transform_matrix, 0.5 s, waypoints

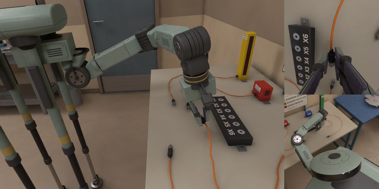R 611 -435 87, 23 6 -97, -96 18 -22, 14. Base. Camera 344 -847 437, 17 86 -48, 97 -24 -9
matrix: -0.158 -0.960 0.231 0.611 -0.982 0.177 0.063 -0.435 -0.101 -0.217 -0.971 0.087; gripper: 0.014
base: 0.000 0.000 0.000

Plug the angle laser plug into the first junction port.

matrix: 0.257 -0.801 0.540 0.656 -0.906 -0.394 -0.154 -0.392 0.337 -0.450 -0.827 0.128; gripper: 0.000
